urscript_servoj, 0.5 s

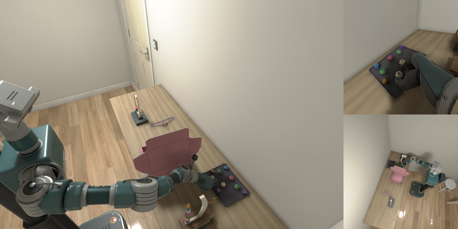R joints 82 22 -129 60 -152 45 -7, 773 -191 35, 64 29 -71, 42 -91 1, 9, tips 15 30 124, 16 64 125, 6 44 71, -10 40 63, -21 39 57. Torso joints 724. Base. Camera 357 -621 1000, 30 70 -65, 91 -42 -4
servoj([1.4264, 0.3906, -2.2472, 1.0499, -2.6597, 0.7925, -0.1188])
rq_move(232)
set_thumb([0.015, 0.030, 0.124])
set_index([0.016, 0.064, 0.125])
set_middle([0.006, 0.044, 0.071])
set_ring([-0.010, 0.040, 0.063])
set_little([-0.021, 0.039, 0.057])
set_torso([0.724])
set_base([0.000, 0.000, 0.0000])

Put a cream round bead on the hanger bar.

servoj([1.6865, 0.5458, -2.2549, 1.4667, -2.5454, 1.0725, -0.1225])
rq_move(255)
set_thumb([0.016, 0.043, 0.121])
set_index([0.017, 0.052, 0.121])
set_middle([0.006, 0.044, 0.066])
set_ring([-0.010, 0.040, 0.059])
set_little([-0.020, 0.040, 0.054])
set_base([0.000, 0.000, -0.0002])
